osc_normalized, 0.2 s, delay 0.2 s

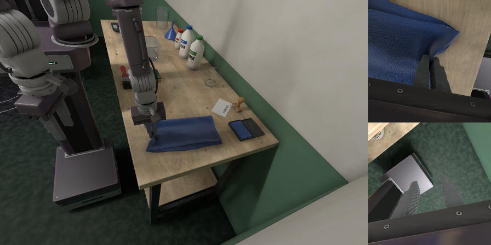R 381 126 153, 0 0 -100, 93 -36 0, 40. L 370 390 27, 1 13 -99, -12 -98 -13, 6. Camera 781 271 574, -58 36 -73, 37 92 15

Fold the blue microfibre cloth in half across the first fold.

[-0.004, -0.005, 0.002, 0.000, 0.000, 0.000, 0.28, 0.014, 0.163, 0.206, -0.079, 0.004, -0.001, 0.92]
